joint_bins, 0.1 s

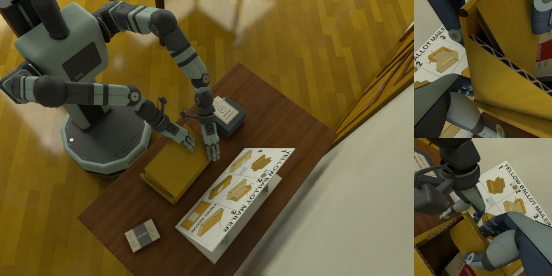R joints 132 -2 48 91 38 10 -8, 594 43 119, 24 6 -97, 94 23 24, 43, tips 14 14 105, 18 69 105, 4 70 105, -10 83 102. L joints 125 4 4 79 -24 0 -27, 669 99 60, 23 -16 -96, -79 54 -28, 81, tips 12 10 103, 18 -88 105, 3 -90 106, -10 -90 102. Torso joints 584. Base. Camera 886 -282 1184, -21 34 -92, 76 65 7

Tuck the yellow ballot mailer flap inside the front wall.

128 126 128 131 130 133 133 96 128 128 128 128 128 128 128 128 128 128 128 128 128 128 128 128 128 128 128 255 128 128 128 127 128 128 128 128 128 128 128 128 128 128 128 128
